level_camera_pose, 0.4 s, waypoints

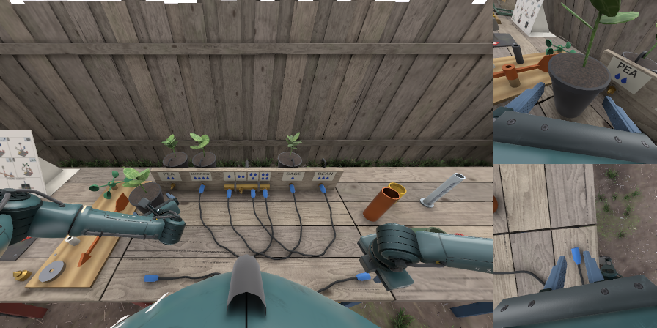R 362 539 151, 28 96 4, 14 0 -99, 33. L -351 526 362, -67 37 65, 70 1 71, 110. Base. Head 0 41. Camera 609, 0 66 75, 100 0 0
R591635288528596504514500401033 L412632340433537565570501571110 B500500500 E500500

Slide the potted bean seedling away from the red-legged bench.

L407633345434536566571501571110
